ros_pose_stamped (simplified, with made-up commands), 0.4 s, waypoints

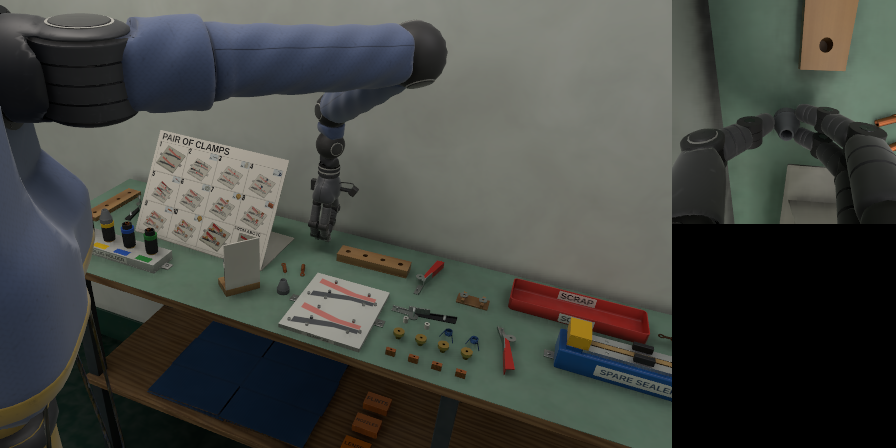R 638 -678 48, 1 0 -100, -86 52 -1, 22, tips 0 -22 176, 15 22 177, -15 22 178. Base. Camera -735 -443 863, 85 -16 -49, -16 -99 6
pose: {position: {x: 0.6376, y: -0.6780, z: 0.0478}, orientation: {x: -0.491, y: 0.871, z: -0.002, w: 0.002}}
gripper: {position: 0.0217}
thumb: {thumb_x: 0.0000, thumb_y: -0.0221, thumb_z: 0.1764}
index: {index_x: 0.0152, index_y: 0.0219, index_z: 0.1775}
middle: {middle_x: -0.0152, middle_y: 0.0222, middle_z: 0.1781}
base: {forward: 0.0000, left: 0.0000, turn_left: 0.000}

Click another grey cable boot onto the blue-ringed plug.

pose: {position: {x: 0.6301, y: -0.6738, z: 0.1061}, orientation: {x: -0.491, y: 0.871, z: -0.002, w: 0.002}}
gripper: {position: 0.0073}
thumb: {thumb_x: 0.0000, thumb_y: -0.0140, thumb_z: 0.1736}
index: {index_x: 0.0152, index_y: 0.0169, index_z: 0.1765}
middle: {middle_x: -0.0152, middle_y: 0.0148, middle_z: 0.1761}
